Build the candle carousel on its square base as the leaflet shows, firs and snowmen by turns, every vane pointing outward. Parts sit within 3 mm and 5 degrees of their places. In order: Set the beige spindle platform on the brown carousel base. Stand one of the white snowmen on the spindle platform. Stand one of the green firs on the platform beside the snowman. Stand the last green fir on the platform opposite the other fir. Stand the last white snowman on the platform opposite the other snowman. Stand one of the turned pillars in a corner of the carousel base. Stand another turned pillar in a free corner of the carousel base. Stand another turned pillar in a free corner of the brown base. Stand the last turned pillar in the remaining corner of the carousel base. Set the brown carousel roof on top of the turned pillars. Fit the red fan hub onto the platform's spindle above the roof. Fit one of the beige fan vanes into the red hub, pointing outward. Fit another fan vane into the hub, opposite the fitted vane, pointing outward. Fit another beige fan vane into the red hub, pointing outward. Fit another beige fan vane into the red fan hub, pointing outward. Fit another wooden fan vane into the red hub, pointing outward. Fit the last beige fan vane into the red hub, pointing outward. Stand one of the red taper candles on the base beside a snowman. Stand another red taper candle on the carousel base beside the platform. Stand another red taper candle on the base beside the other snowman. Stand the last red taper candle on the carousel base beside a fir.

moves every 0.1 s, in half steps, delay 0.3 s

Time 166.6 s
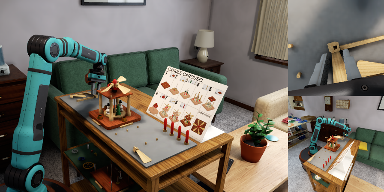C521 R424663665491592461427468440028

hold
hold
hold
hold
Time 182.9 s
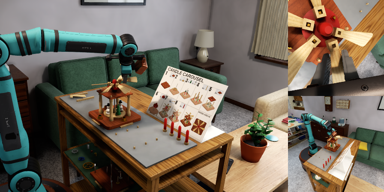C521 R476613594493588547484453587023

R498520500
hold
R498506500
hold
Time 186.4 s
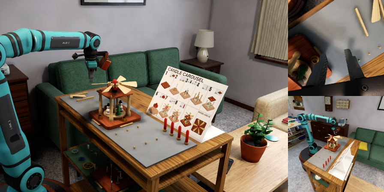C521 R425625622494599516464483592034

R408568584491496496500
R408568585491498496500
R410568584493498497500
R411568582492498498500
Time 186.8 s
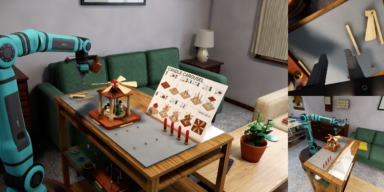C521 R410635636497600508458492590034

R418570576492500498500
R429572566494500499500
R450568545496500498500
R471560524
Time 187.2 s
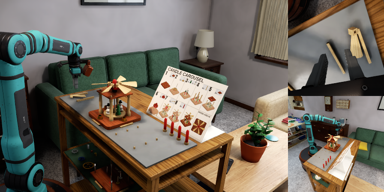C521 R396646649499600502457497590034

R488542507
hold
hold
hold
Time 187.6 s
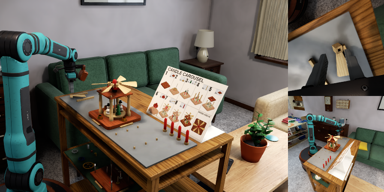C521 R388657657500600500457500590034

R501502498
hold
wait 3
R502500496
hold
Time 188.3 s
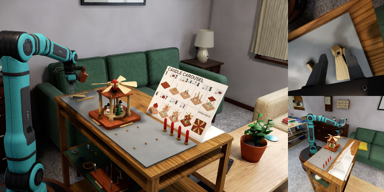C521 R388659657500600500457500590034

hold
R500514496
R502526496
R502532496
R502528496500498500500
R502516492500494500500
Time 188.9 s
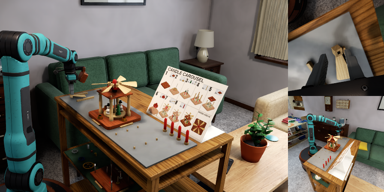C521 R388659657500600500457500590034

R503508490500488500500
R506502487500484500500
R510500485500480500500
R511500483500478500500
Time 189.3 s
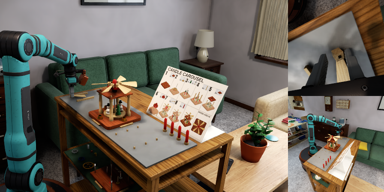C521 R388663657500600500456500590034

R510500483500476500500
R511500483500476500500
R511500483500476500500
R512500484500476500500
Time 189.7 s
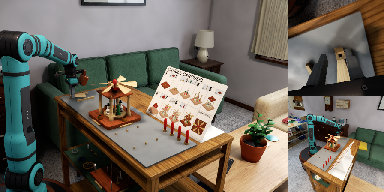C521 R390664655500600500447500585034

R511500486500478500500
hold
R504500493501492499500
hold
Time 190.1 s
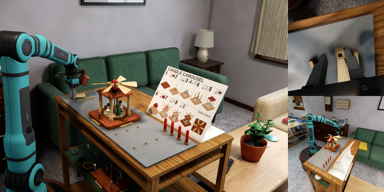C521 R391664652500600499436500577034

hold
hold
hold
R499502501499500504500
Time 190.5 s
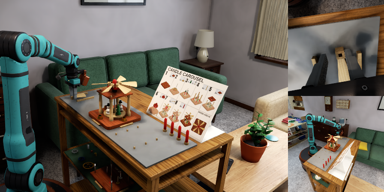C521 R392664651500600500431500573034

R497502506497502506500
R496504510496502507500
R495504509
R496504504
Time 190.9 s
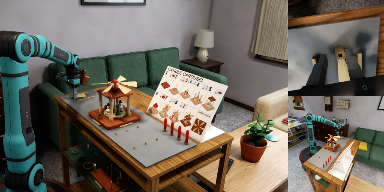C521 R392664652500600500431500572034

hold
hold
R499502499500502500466
hold
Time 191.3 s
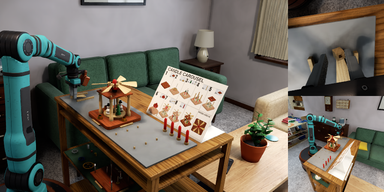C521 R392664653497600498432500573034

hold
hold
hold
hold
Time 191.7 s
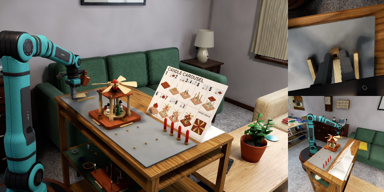C521 R391664653497600498432500574016

R501482499
R504460496500498500500
R516432485501488499500
R534414469501478499500
R557412449503462497500
R578418431501450499500
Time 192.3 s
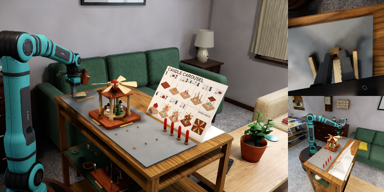C521 R392661653497600498432500573016

R591426422503440497500
R598428417503438498500
R598428416502436496500
R596428416503436496500
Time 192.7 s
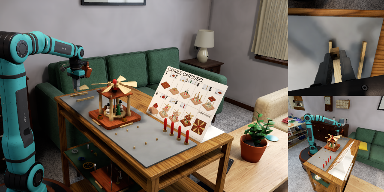C521 R401647646498600499418499557016

R596430417503436497500
R595430416503436497500
R597430416504436499500
R597430416504436500500
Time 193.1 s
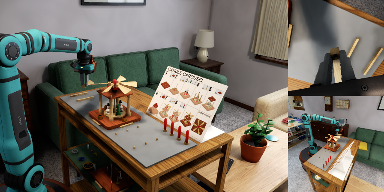C521 R417636633500600500403500525016

R598430417504436500500
R597430418502436498500
R597430417502436498500
R594432418502436499500
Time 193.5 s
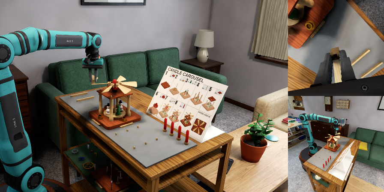C521 R432624619499600503401500490016

R593436420502436501500
R586446424502440501500
R566480443502456501500
R542510463500472500500
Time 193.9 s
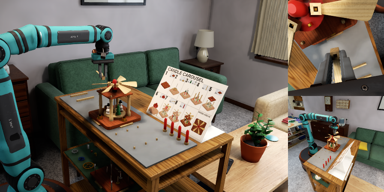C521 R448613606498600505411501455016

R519526482
R506524492
R501514496500498500500
hold
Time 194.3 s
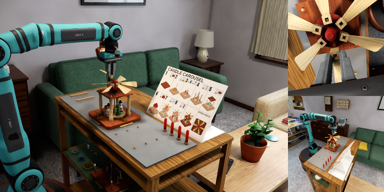C521 R458609597497600505424501435016

hold
hold
hold
hold
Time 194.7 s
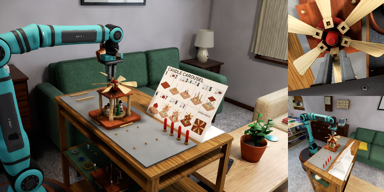C521 R459611597497600505425501434016

R497502500
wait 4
R498506499501500498500
R498510499501498498500
R498516499
R498518499
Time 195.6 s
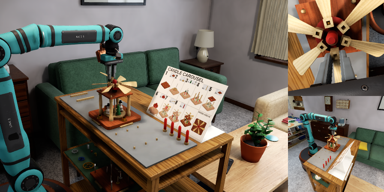C521 R459612597496600505425501434016

R499522499
R499524499
R499520499
hold
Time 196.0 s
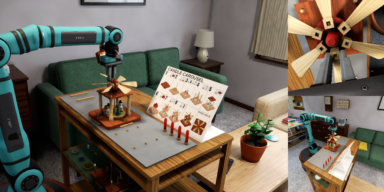C521 R459614597497600505425501433016

hold
hold
hold
R499502499499500499510
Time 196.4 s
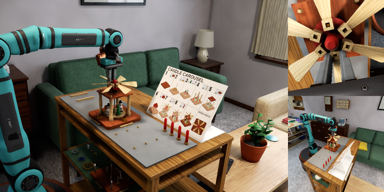C521 R459617597497600505425501433016

R499502499499500499504
hold
hold
hold
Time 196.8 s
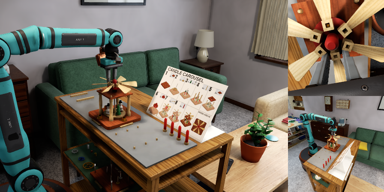C521 R459617597497600505425501433023

hold
R499482499
R504464496
R525446484494506495500
R552444472488512489500
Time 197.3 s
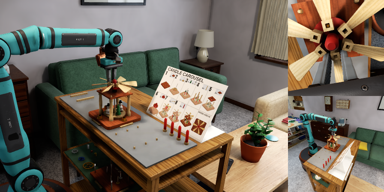C521 R459617597498600505425501433020

R588464458481522483500
R612488449476526482500
R628512443475530483500
R633526445478530486518
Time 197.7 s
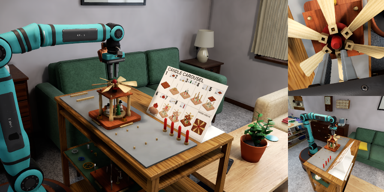C521 R463609595501600501423501436020

R633536448483528489500
R632542450486528492500
R629550451490526494500
R626558453489524494500
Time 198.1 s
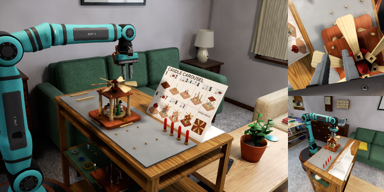C521 R483610586508599488414501449035

R619568454487518494500
R612580452483514493500
R604592451472514489500
R596598451461516485500
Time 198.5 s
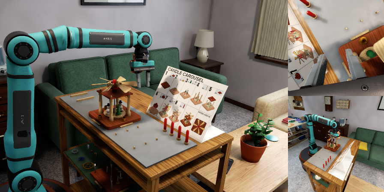C521 R504617579509598481408501462038

R584600449450518484500
R571594450448516485500
R549580454460512488500
R529562462475506493500
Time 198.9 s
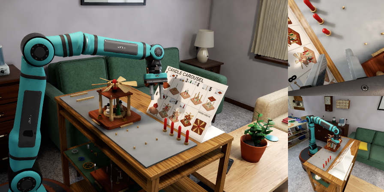C521 R521631571512593465405501470038

R512538476
R503520486
hold
hold
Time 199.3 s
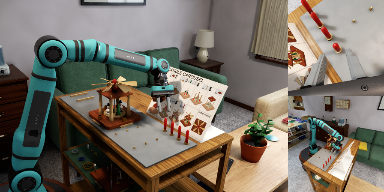C521 R530644564514583446403500476038

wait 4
R496500501
hold
hold
hold
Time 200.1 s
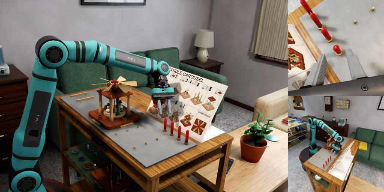C521 R530645563514582445403500476038

hold
R500512492499502498500
R502524484
R505540472
R506548468
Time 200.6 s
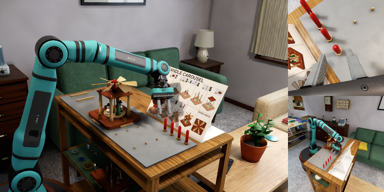C521 R530645563514582445403500476038

R505544470
R503532478
R501518488
R497508493
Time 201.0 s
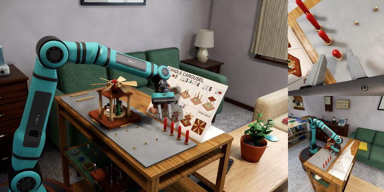C521 R531651559514582444403501477038

hold
R498500500500500500470
R498500500
hold
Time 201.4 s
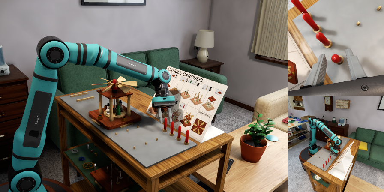C521 R531655557514582444403501477038

hold
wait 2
R498484500
R498466501
R491440512500504500500
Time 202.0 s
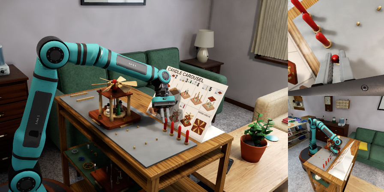C521 R531655557514582444403501477013

R479426528500510500500
R458426556500522500500
R440434579500536500500
R425442596500548500500
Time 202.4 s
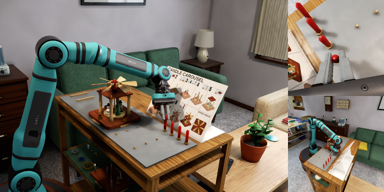C521 R531649558513582444403501478013

R418448600498558502500
R411454600498566502500
R403466599500574502500
R397488595500578502500
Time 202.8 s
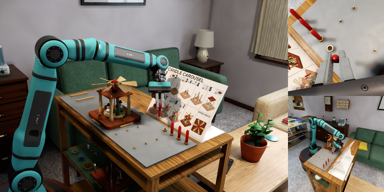C521 R522638570503582443400501497013

R390514592500582502500
R388540584501582502500
R388554578501584502500
R391548571500582500500
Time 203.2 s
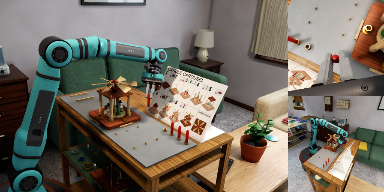C521 R507633586480582446407501536013

R398536567501578502500
R417524555501562501500
R439518540502546501500
R467514523
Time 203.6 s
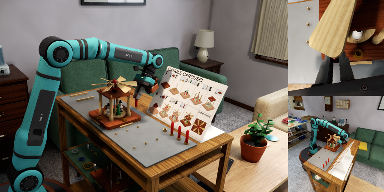C521 R490640598458582460431501573013

R485512509
hold
R498506499500502500500
R498502499
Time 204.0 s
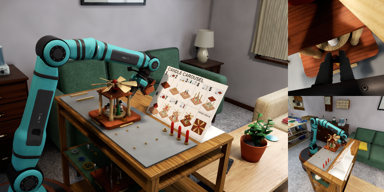C521 R480643605450582472451500587013

hold
hold
hold
hold
R498506499501500498500
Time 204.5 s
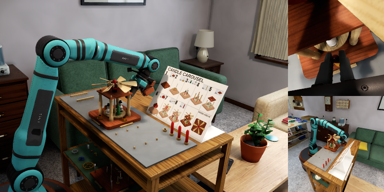C521 R480643605449582472452500588013

R498512499
R498518499
R498520499
R498524499
R498526499
R498522499
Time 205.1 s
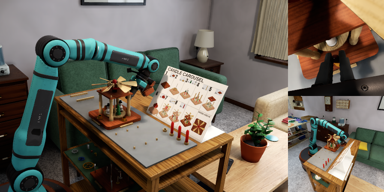C521 R480645605450582473452500588013

hold
hold
hold
R498504499501500498511
